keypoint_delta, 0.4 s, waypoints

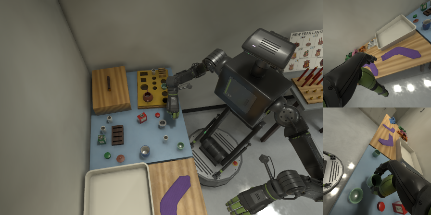R 83 1141 692, -2 100 0, 5 0 -100, 37, tips 14 19 124, 23 71 126, 6 72 125, -10 42 56, -22 41 51. L 317 893 140, 1 100 0, 94 -1 35, 96, tips 15 12 123, 21 -106 124, 4 -106 125, -13 -107 122, -28 -104 102. Base. Camera 1236, 0 84 54, 100 0 0

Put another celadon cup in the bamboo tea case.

R464498597516499484489500516t501515497i499493499m500493498r500502499l500501499 L501500501499499499499499499 B500500500
